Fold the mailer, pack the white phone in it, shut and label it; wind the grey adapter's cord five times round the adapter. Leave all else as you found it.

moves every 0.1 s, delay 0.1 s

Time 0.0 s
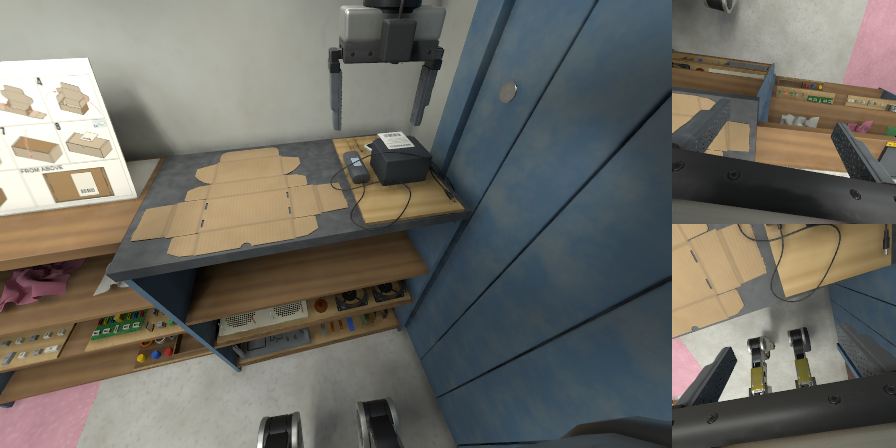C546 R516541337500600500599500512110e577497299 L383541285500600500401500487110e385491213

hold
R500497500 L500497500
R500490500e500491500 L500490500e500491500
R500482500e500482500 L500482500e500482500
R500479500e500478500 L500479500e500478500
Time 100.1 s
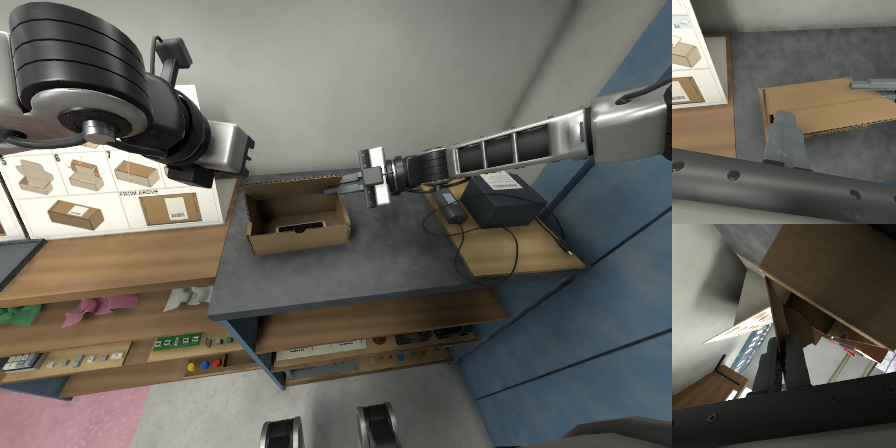C546 R495579348405529509515569430007e591523302 L465557330509579561597507476000e392523275

L524500505491516503500
L524500505492516503500
L523500506492517503500
L523500506491517504500
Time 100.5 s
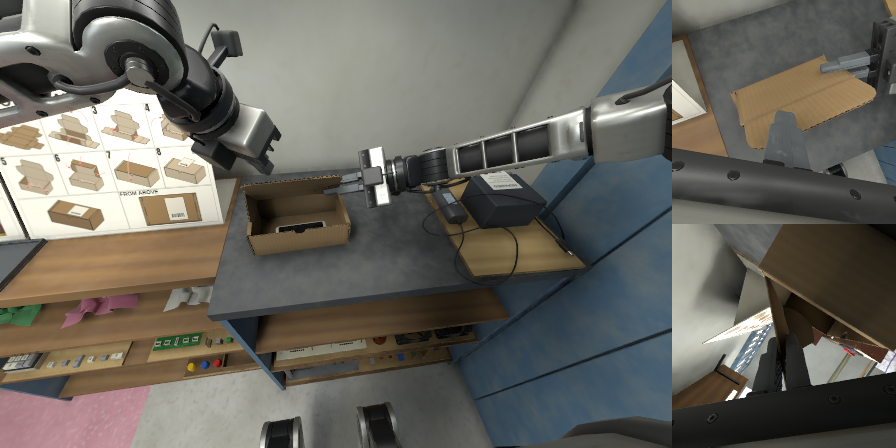C546 R495579348405529509515569430007e591523302 L475557332519587547588507452000e400522282

L524500505491516504500
L524500505491516503500
L523501506491516503500
L522503504492515503500
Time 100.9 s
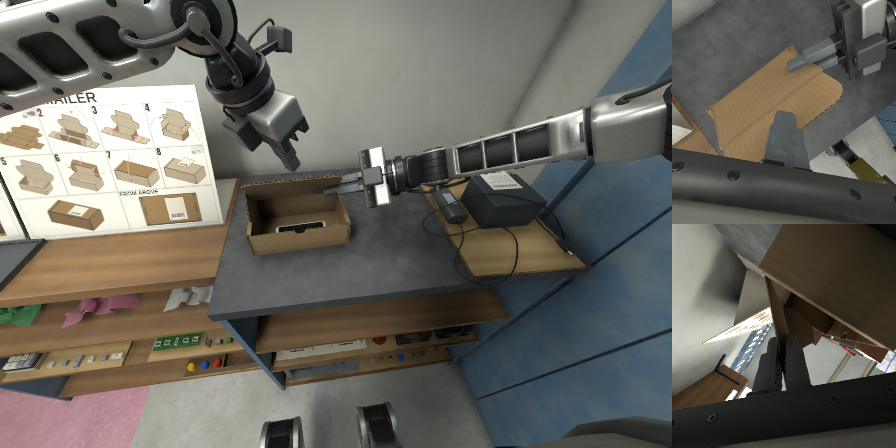C546 R495579348405529509515569430007e591523302 L486557334523593528573503431000e411521289

L515512495495510502500
L507523487
R500501500501500500500 L502529486
R501501500502500501500 L502531489
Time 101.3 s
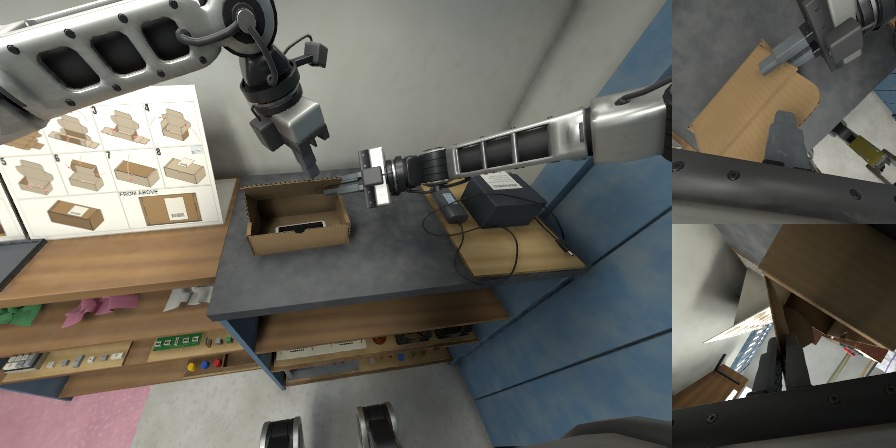C546 R495580348405529509515570430007e591523302 L491562332524595520564500423000e414523291

L501529495
R500499499501500501500 L499524501
R500499499501500501500 L498519505
R500500498501500501500 L498517506
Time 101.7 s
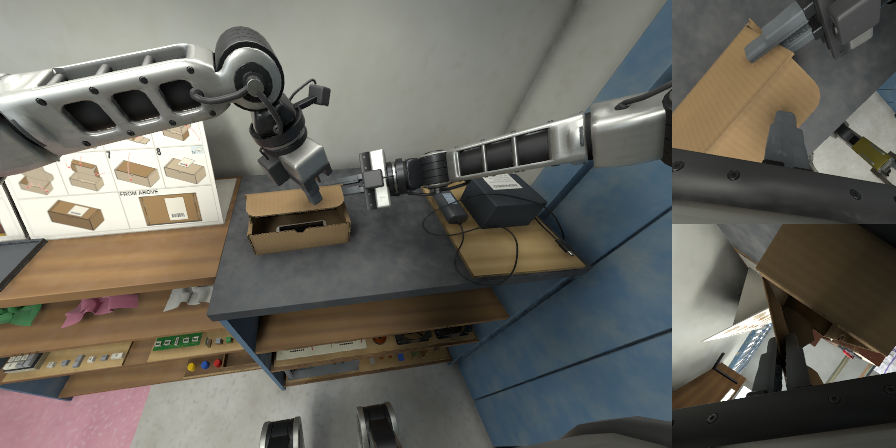C546 R495580348405529510515572432007e592524302 L492572329524595520564500423000e413528291

R500500498503499501500 L497515506
R500501497504499502500 L497514506
R500502496505499502500 L498514505
R500503495507499503500 L498514504
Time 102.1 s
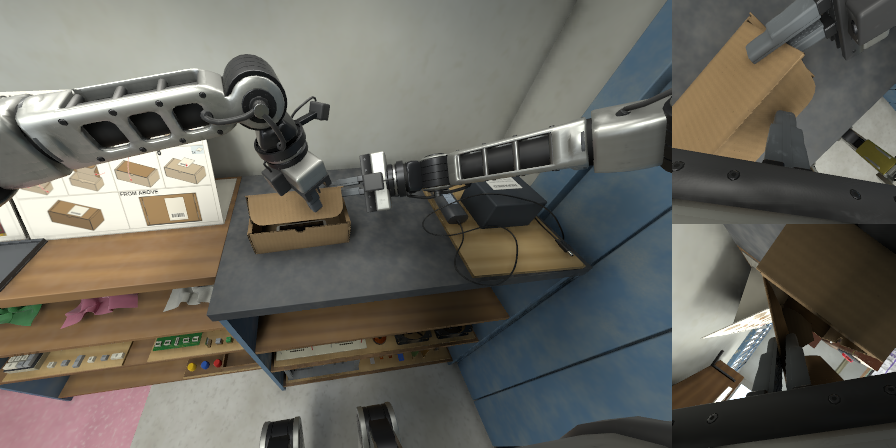C546 R495581347405527512514576436007e593526301 L492578331525595520563500423000e412531291

R500504495510499503500 L498515502
R500505494512499503500 L499515500
R500505494511499503500 L499514498
R500505494511499503500 L499513497
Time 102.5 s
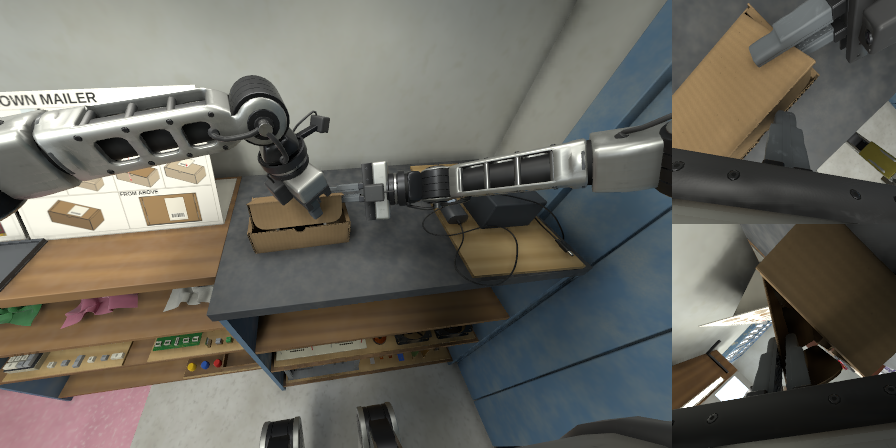C546 R495583346404521517511586451007e598535299 L492583331524595519564499423000e412534291

R500505495511499504500 L500513497
R500505495511499504500 L500512497
R500503496507499502500 L500508498
hold
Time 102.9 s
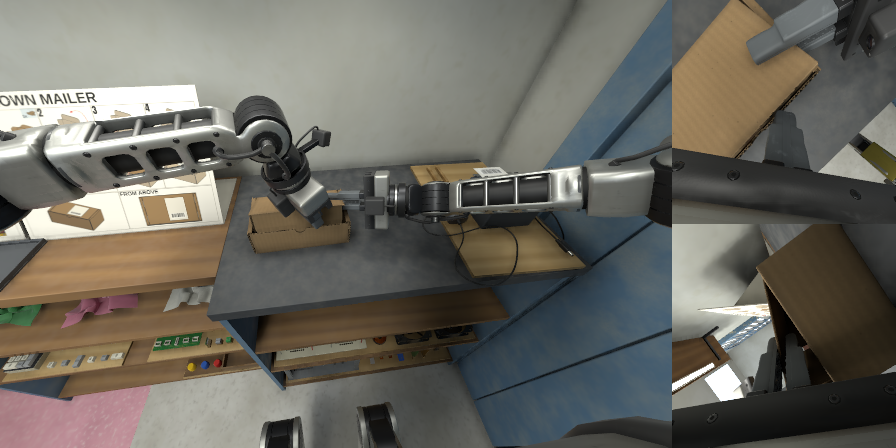C546 R496585345403515520508593465007e599541297 L492588329524595520564500423000e412536290

R500500498500499501500 L499501501
hold
L499498500
L499487495
L498473492
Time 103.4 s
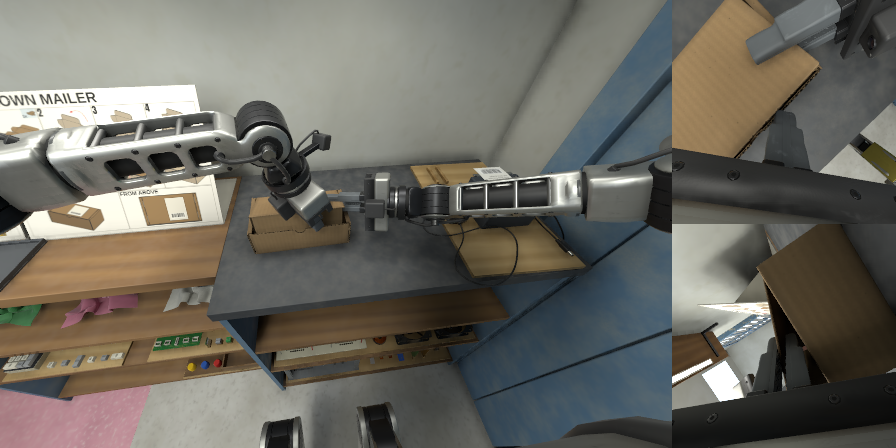C546 R496585344403514519507594466007e600542297 L492588328524595519564500423000e411535290

L495471499
L490477511
L486489523
L486500528
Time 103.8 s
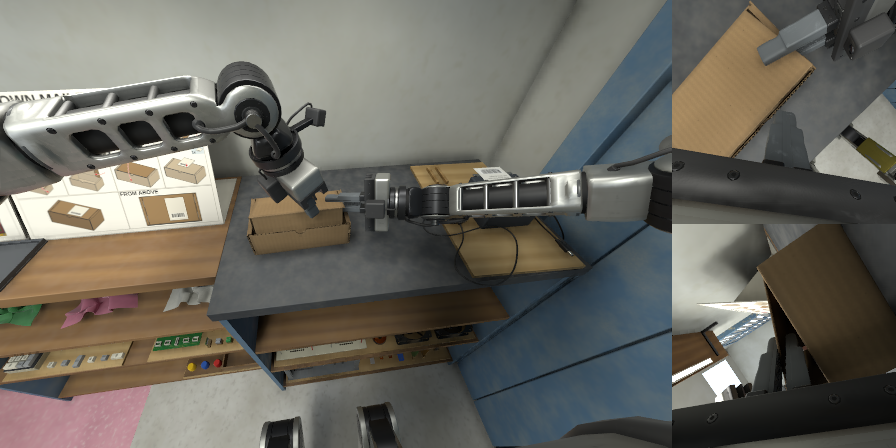C546 R496586344403514519507594466007e600542297 L489577330524595520564500423000e410531289

L491509517
R500500500500500501516 L498512503
R501499501 L500509498
R503497501
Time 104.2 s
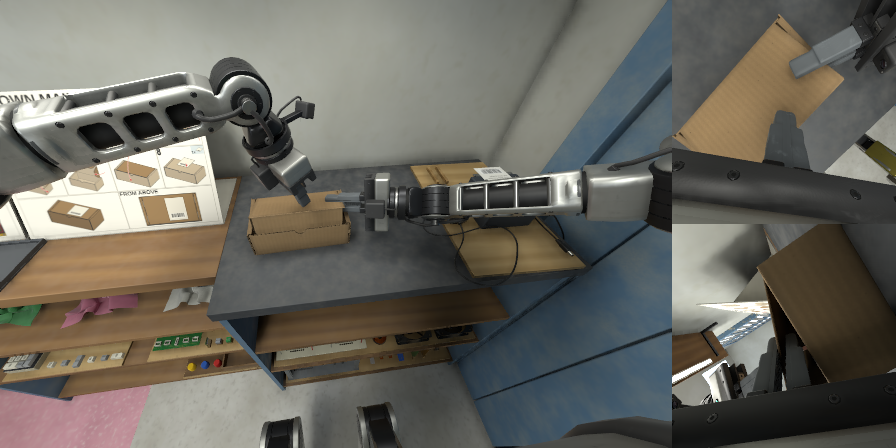C546 R496585344403514519507594466020e600541297 L486580336524595520564500423000e410533289

R515498498500500500500
R529497496
R535497495
R533494495 L500503499
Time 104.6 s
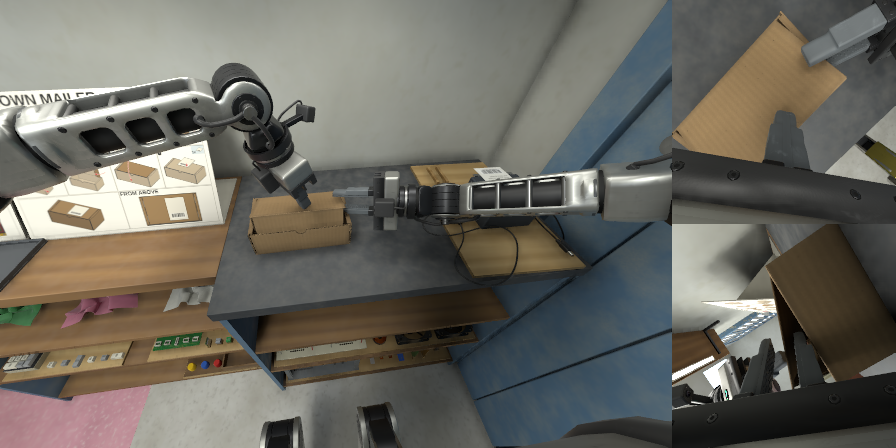C546 R502584343403514519507594466023e604539294 L486580336524595520564500423000e410533289

R529489497 L501511497
R527483501 L501520495
R525480503 L501523495
R523482503 L501523496
